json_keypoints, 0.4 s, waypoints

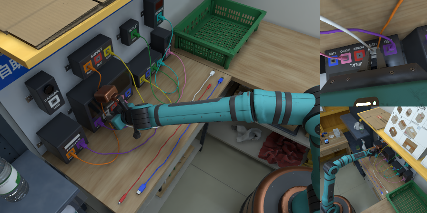R 1002 121 55, 79 -13 -59, 17 99 0, 16. Camera 551 615 906, 26 -57 -78, -91 -42 0
{"arm": {"points": [907.1, 137.1, 125.7, 999.4, 103.2, 54.6, 1005.4, 138.6, 54.6]}}

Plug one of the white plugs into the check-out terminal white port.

{"arm": {"points": [919.5, 134.8, 124.6, 1013.7, 109.2, 54.1, 1016.9, 129.0, 54.1]}}
